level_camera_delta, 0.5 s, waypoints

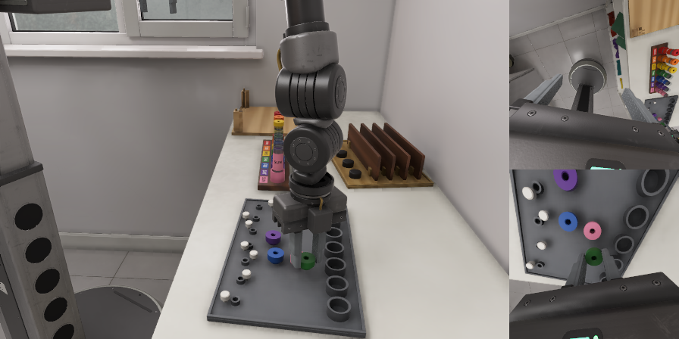R 89 417 538, 1 100 0, 94 0 34, 29. L -295 55 1278, 0 100 0, 85 0 -52, 110. Camera 473, 0 42 91, 100 0 0

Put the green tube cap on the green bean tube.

R492441688500516501471 L499500501500500500500
